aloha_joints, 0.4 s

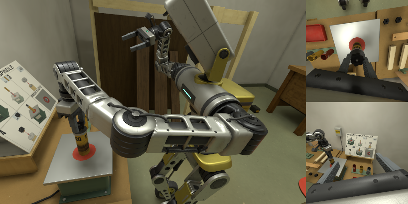R joints 5 74 67 140 -84 90 18, 312 -324 545, 92 20 -34, 28 -93 23, 110. L joints 96 4 -84 61 -88 98 -142, 516 -9 305, 0 0 -100, 33 94 0, 36. Torso joints 424. Base. Camera 375 458 695, -23 -82 -52, -97 21 10
[1.677, 0.064, -1.470, 1.063, -1.530, 1.713, -2.472, 0.33, 0.090, 1.298, 1.170, 2.440, -1.462, 1.566, 0.308, 1.00, 0.424, 0.000, 0.000, 0.000]

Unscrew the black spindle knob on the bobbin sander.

[1.679, 0.064, -1.474, 1.063, -1.528, 1.711, -2.182, 0.23, 0.090, 1.297, 1.170, 2.440, -1.462, 1.566, 0.308, 1.00, 0.424, 0.000, 0.000, 0.000]
